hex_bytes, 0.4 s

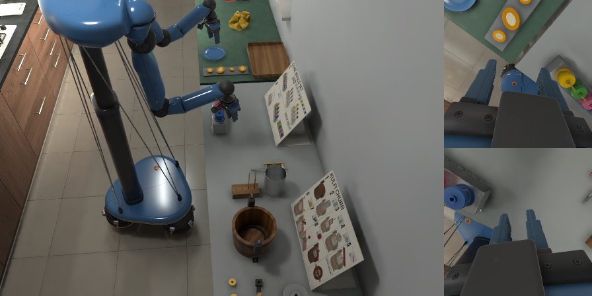R 55 1371 1421, 15 98 15, 69 1 -73, 26. L -47 1292 2009, 10 99 7, 54 0 -84, 63. Base. Camera 1587, 0 75 66, 100 0 0

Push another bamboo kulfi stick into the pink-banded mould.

5C6BF077F7A980E966B8E800800800800800800539800800800
